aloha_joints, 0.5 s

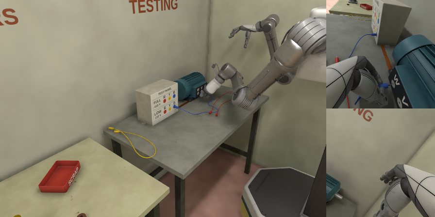R joints 25 16 0 138 7 -97 16, 598 -291 356, 47 1 -88, 88 0 47, 104, tips 9 -10 133, 25 112 135, 7 113 135, -11 113 131. L joints 34 -1 -50 75 -13 -99 165, 667 5 46, 63 -21 -74, 5 -95 32, 1, tips 18 -38 122, 19 -62 124, 7 -49 68, -11 -46 61. Torso joints 693. Base. Camera -112 1195 649, 62 -64 -45, -73 -68 -4
[0.593, -0.017, -0.864, 1.305, -0.229, -1.722, 2.873, 0.01, 0.018, -0.038, 0.122, 0.019, -0.062, 0.124, 0.007, -0.049, 0.068, -0.011, -0.046, 0.061, 0.438, 0.280, 0.003, 2.416, 0.116, -1.694, 0.273, 1.00, 0.009, -0.010, 0.133, 0.025, 0.112, 0.135, 0.007, 0.113, 0.135, -0.011, 0.113, 0.131, 0.693, 0.000, 0.000, 0.000]

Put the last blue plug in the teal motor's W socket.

[0.610, -0.018, -0.854, 1.274, -0.222, -1.698, 2.872, 0.00, 0.019, -0.043, 0.120, 0.020, -0.056, 0.121, 0.008, -0.049, 0.068, -0.011, -0.046, 0.061, 0.438, 0.280, 0.003, 2.415, 0.116, -1.693, 0.273, 1.00, 0.009, -0.010, 0.133, 0.025, 0.112, 0.135, 0.007, 0.113, 0.135, -0.011, 0.113, 0.131, 0.693, 0.000, 0.000, 0.000]
